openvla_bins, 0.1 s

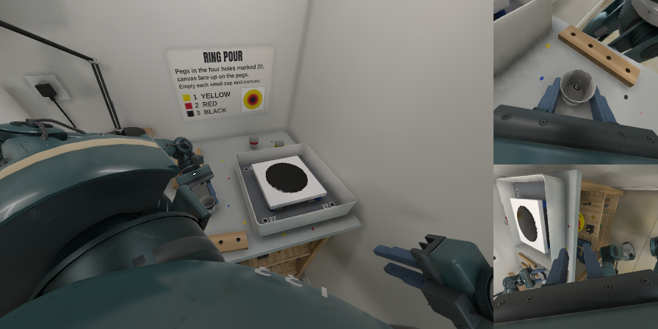R 262 177 304, -18 21 96, 46 88 -11, 26. L -127 131 538, 45 89 -7, -82 38 -43, 45. Base. Head 47 42. Camera 492, 0 -74 -67

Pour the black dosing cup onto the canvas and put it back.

128 128 128 128 128 128 59 128 129 129 128 128 128 99 128 128 128 128 128
